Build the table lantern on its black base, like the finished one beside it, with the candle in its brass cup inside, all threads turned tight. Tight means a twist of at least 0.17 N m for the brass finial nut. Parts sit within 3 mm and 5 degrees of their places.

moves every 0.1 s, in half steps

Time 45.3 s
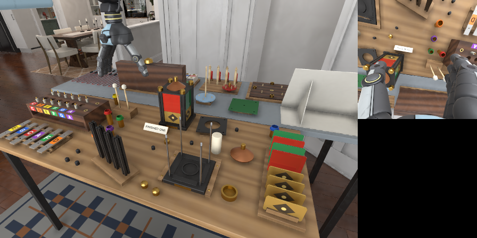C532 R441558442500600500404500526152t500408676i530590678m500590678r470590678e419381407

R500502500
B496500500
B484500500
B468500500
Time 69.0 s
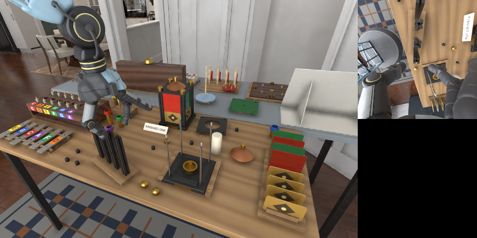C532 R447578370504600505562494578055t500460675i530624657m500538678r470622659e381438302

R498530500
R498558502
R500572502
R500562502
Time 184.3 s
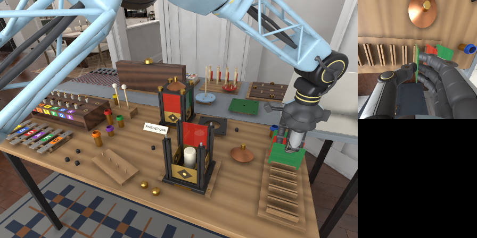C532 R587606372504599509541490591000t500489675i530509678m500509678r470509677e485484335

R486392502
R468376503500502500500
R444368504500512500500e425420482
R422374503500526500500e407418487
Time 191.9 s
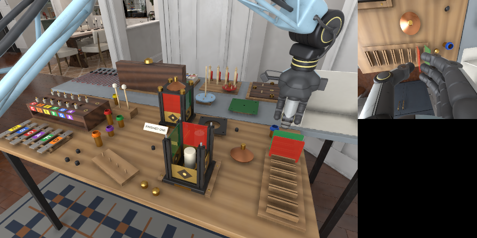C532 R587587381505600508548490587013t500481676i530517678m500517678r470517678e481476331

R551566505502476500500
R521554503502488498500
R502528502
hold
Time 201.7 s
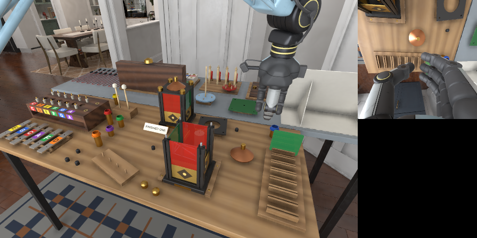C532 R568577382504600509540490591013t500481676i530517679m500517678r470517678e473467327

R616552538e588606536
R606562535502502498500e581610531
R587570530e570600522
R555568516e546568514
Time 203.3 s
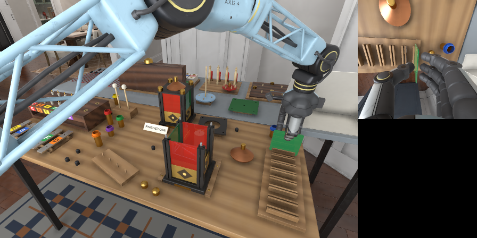C532 R596606391505599509541489590013t500481676i530517679m500517678r470517678e495498336

hold
Rt500504500i500495499m500497500r500497500
Rt500505500i500494499m500495500r500495500
Rt500505500i500494500m500495500
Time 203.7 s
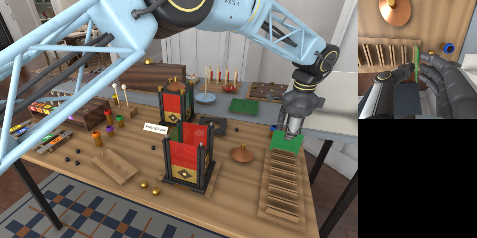C532 R596606391505599509541489590010t500482676i530515678m500515678r470516678e495498336

Rt500505500i500495500m500495500r500495500
Rt500505500i500495500m500495500r500495500
Rt500505500m500495500r500495500
Rt500505498i500497499m500498499r500498499
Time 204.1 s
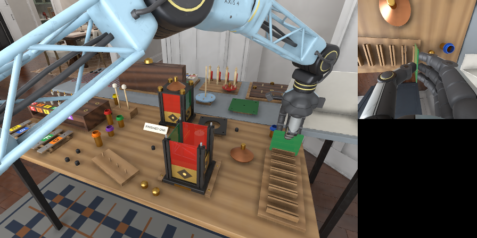C532 R596606391505599510541489590000t500487677i530510679m500510679r470510679e495497336

Rt500516492i500492496m500493496r500493496
Rt500525485i500487493m500487493r500488493
Rt500527484i500485493m500486493r500486493
Ri500485493m500485493r500486494
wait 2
R498472500500502500500
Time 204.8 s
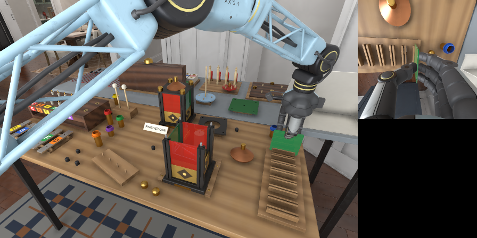C532 R596606391505599509541489590000t500489675i530509678m500509677r470509677e495498336

R493440497500508500500
R473404492500522500500
R445394484500538500500
R418394477500552500500
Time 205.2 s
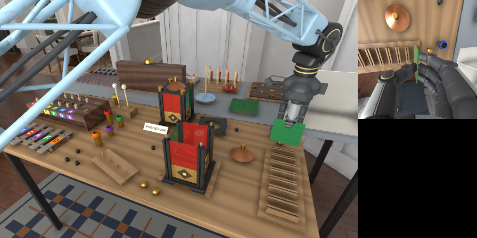C532 R591590390506599509553489584000t500489675i530509678m500509677r470509677e487486335

R401402472500560500500
R390414467500566502500e378400497
R386422466498570502500e376410495
R382432464498570502500e378420491
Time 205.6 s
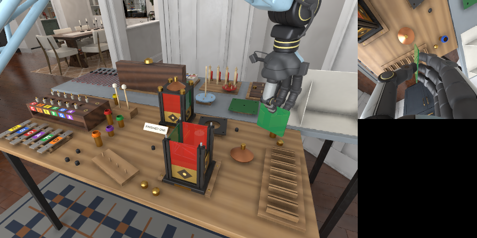C532 R571572383510599507584488553000t500489675i530509678m500509677r470509677e464465333

R382436466498570502500
R384446464498568502500
R386452466498566502500
R388462465498560502500
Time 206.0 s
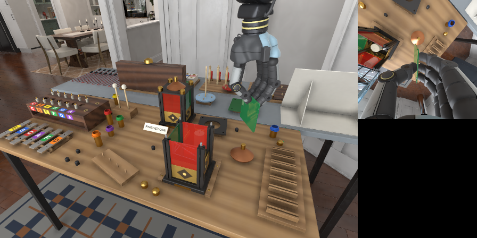C532 R548560376512599502599488509000t500489675i530509678m500509677r470509677e441451328

R388468467496556503500
R388478467496552503500e424454446
R388496467498548502500e435456439
R400518468498540502500e448468449
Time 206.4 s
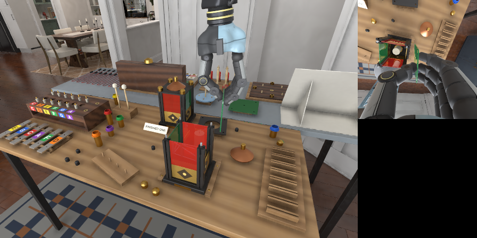C532 R526555370511599498596488473000t500489675i530509678m500509677r470509677e425442318

R437540481498524502500
R473548494496512501500
R496532499498504500500
hold
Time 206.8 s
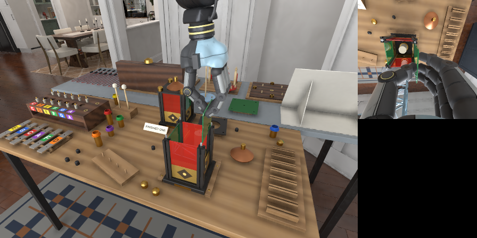C532 R518562367511599495592488462000t500489675i530509678m500509677r470509677e422441317

R500502498
hold
hold
hold
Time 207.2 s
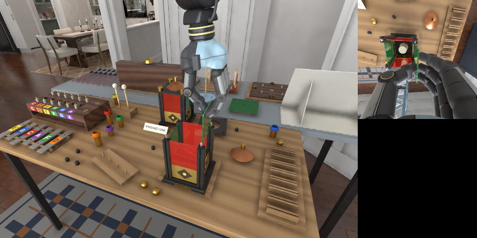C532 R518562367511599496592488462000t500489675i530509678m500509677r470509677e422441317

hold
R500504500
R498506500500502500500
R498508500
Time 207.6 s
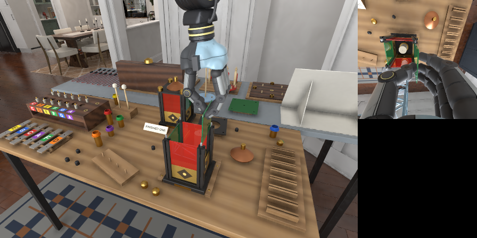C532 R517563367511599496592488462000t500489675i530509678m500509677r470509677e422441317

R500510500
R502514500
R500512500
R500508502
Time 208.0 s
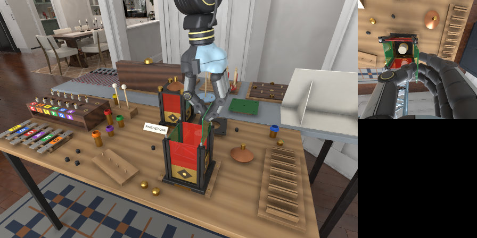C532 R517565367511599495592488461000t500489675i530509678m500509677r470509677e422442318

hold
R500502500
hold
hold
R500524500498500500500t500521489i500487494m500488495r500488495
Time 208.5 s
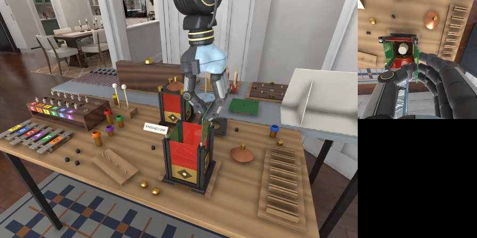C532 R517565367511599496592488461000t500489675i530509678m500509677r470509677e422442318

R500554502t500518491i500488495m500489496r500490496
R500584502t500516492i500490496m500491496r500491497
R500596502t500515493r500492497
R500590498t500514494i500491497m500492497
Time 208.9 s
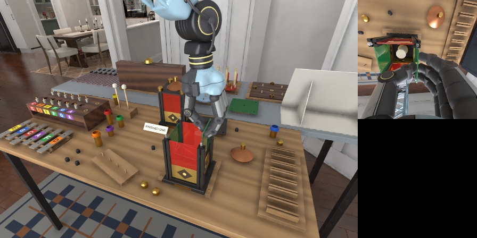C532 R517581367510599494592488462000t500488675i530509678m500509678r470510678e425446326

R500576500i500492497r500493497
R500548498t500513494m500493497
hold
hold
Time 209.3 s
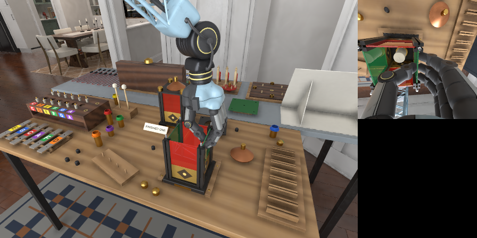C532 R518589367511599495592488461000t500488675i530509678m500509678r470510678e428450331

hold
Rt500508496i500495498m500495498r500496498
Rt500502500i500499500m500499500r500499500
R500504500t500499500i500501500m500501500r500501500
R500502500
Rt500499500i500501500m500501500r500501500
R500498500i500501500m500501500r500501500
R500480500t500496500i500504500m500504500r500504500
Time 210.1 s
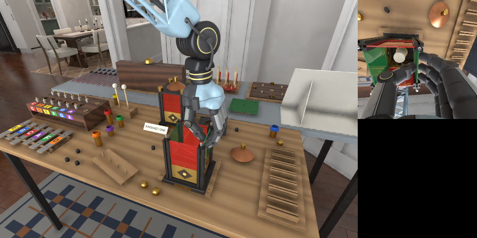C532 R518588367510599495592488462002t500486676i530511678m500512678r470512678e428450330

R500460500t500492500i500508500m500507500r500507500
R500448500t500489500i500511500m500510500r500510500
R500450500t500488500i500512500m500512500r500511500
R500468500t500488500i500512500m500512500r500512500
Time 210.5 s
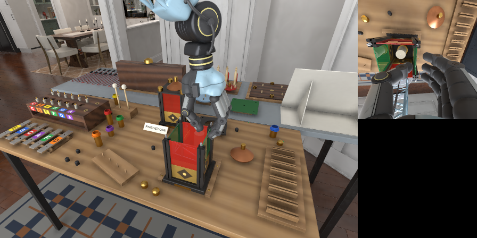C532 R518578367511599495592488462025t500475676i530523678m500523678r470523678e425446326

Rt500491500i500509500m500509500r500509500
hold
hold
hold
R500492502t500497500i500503500m500503500r500503500
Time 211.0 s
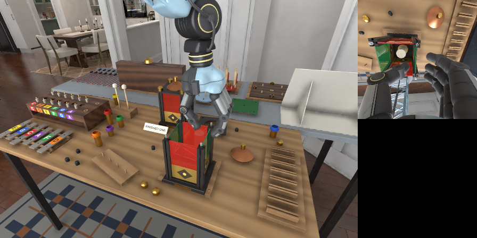C532 R517578367510599495592488462039t500468676i530530678m500530678r470530678e425446325

R503482506t500494500i500506500m500506500r500506500
R504474516t500491500i500509500m500509500r500509500
R505474523500498502500t500489500i500511500m500511500r500511500
R507476537t500488500i500511500m500511500r500511500
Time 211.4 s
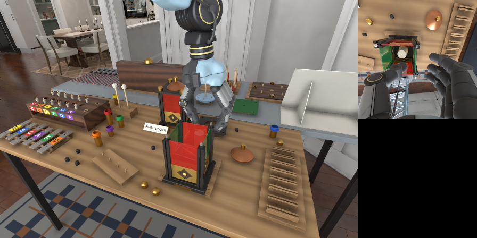C532 R518574369511599495592488462052t500461676i530537678m500537678r470537678e425445324

R510478545500498502500t500488500i500511500m500512500r500511500
R512484555500498502500t500488500i500512500m500512500r500511500
R514490559500496502500t500488500i500512500m500512500r500512500
R515496563t500488500i500512500m500511500r500512500
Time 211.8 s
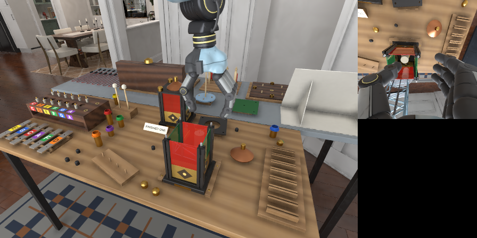C532 R520569379509599495592490463080t500448676i530551678m500551678r470551678e426449329

R515498563502496502500t500487500i500511500m500511500r500512500
R515502565t500487500i500511500m500511500r500511500
R515504563502496502500t500488500i500511500m500511500r500511500
R515508565502496502500t500488500i500511500m500511500r500511500
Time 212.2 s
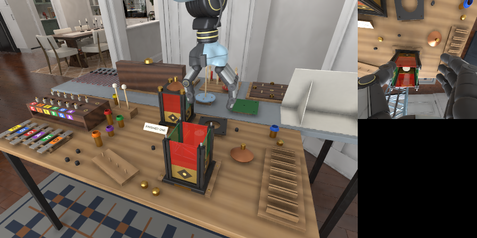C532 R523569393508600496593491466112t500431676i530567679m500567679r470567678e430454336

R515512563502496502500t500487500i500511500m500511500r500511500
R515514563502496502500t500488499i500511499m500511499r500511499
R515518563502496502500t500488499i500511499m500511499r500511499e520538540
R515520561502496502500t500492500r500508500
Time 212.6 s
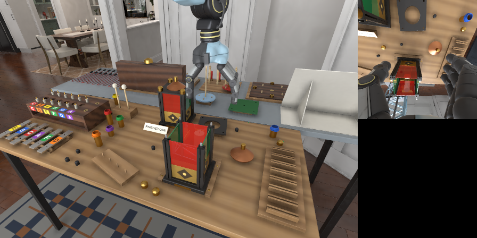C532 R526571406507600497595493468140t500417676i530581678m500581678r470581678e434461344

R515522561502496502500t500494500
R514524559502496502500t500498500m500502500
R514528559502498502500
R514532557502498502500
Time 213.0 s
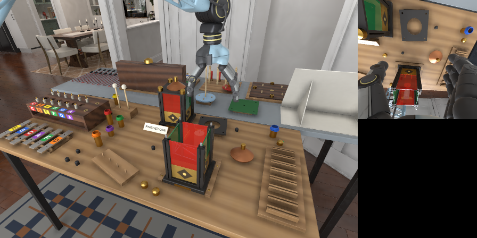C532 R529575416505600497595494470150t500412676i530585678m500586678r470586678e439470352

R512534557502496502500
R514536553502496502500
R511540551502496502500
R511544549502496502500
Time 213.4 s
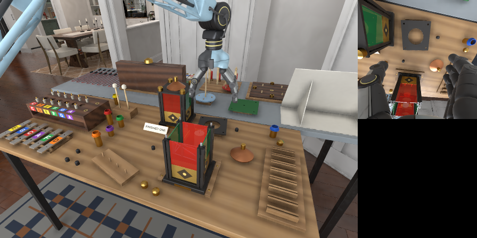C532 R531581427504600498596496472150t500412676i530585678m500586678r470586678e445480358

R510548545502498502500
R512550541502498502500
R508554539502498502500
R507558533502498502500
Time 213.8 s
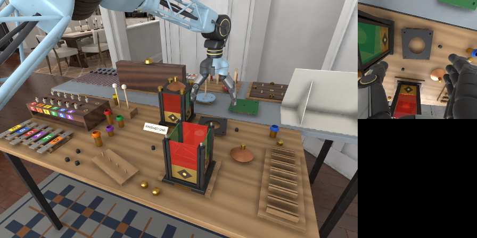C532 R533592437502600499597497475150t500412676i530585678m500586678r470586678e450490363

R508560527502498502500
R507560521
R505560518
R502556512
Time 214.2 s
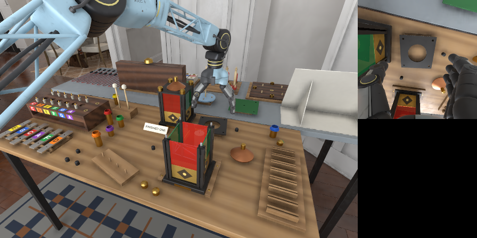C532 R535604442501600499597499475150t500412676i530585678m500586678r470586678e454499367

R503550508
R500544502
R500536502
R500528500
